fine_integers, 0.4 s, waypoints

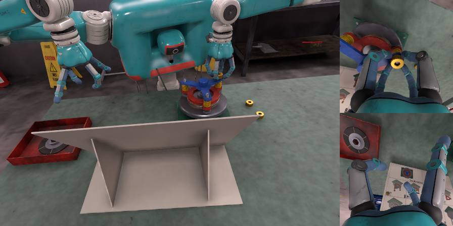R 326 -340 224, 0 0 -100, 75 66 0, 53, tips 0 -33 113, 92 0 112, 0 33 114, -96 0 108. L 328 104 144, -1 0 -100, -69 72 0, 31, tips 0 23 123, 21 0 123, 0 -21 123, -23 0 123. Base. Camera 854 -246 490, -74 21 -64, 34 94 -9
32590,-33958,22420,-12896,-28607,-5,5303,0,-3345,11348,9177,0,11240,0,3298,11351,-9639,0,10835,32842,10365,14405,11658,-29123,-42,3081,0,2339,12309,2095,0,12331,0,-2082,12308,-2292,0,12286,0,0,0

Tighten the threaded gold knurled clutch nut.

32579,-33958,22429,-12895,-28607,-5,5302,0,-3351,11347,9511,0,10917,0,3372,11339,-9575,0,10862,32960,10644,14666,23367,-20960,-107,3664,0,2504,12311,2514,0,12329,0,-2480,12309,-2492,0,12288,2,-2,-2
